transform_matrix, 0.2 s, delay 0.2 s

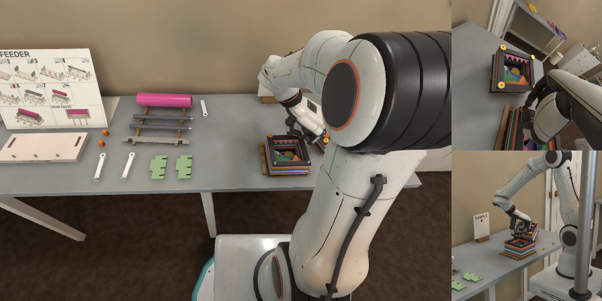R 512 -118 862, 2 0 -100, -24 -97 0, 0, tips 24 51 155, 26 81 156, 9 62 95, -14 57 85, -30 57 76. Base. Head 0 54. Camera 14 156 1473, 58 0 -81, 0 -100 0
matrix: 0.971 -0.237 0.018 0.512 -0.237 -0.971 -0.003 -0.118 0.018 -0.001 -1.000 0.862; gripper: 0.000; thumb: 0.024 0.051 0.155; index: 0.026 0.081 0.156; middle: 0.009 0.062 0.095; ring: -0.014 0.057 0.085; little: -0.030 0.057 0.076
base: 0.000 0.000 0.000
head: -0.001 0.949

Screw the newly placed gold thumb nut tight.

matrix: 0.385 -0.923 0.004 0.515 -0.923 -0.385 -0.002 -0.116 0.003 -0.003 -1.000 0.859; thumb: 0.026 0.062 0.149; index: 0.028 0.072 0.152; middle: 0.009 0.063 0.090; ring: -0.015 0.059 0.081; little: -0.030 0.058 0.073
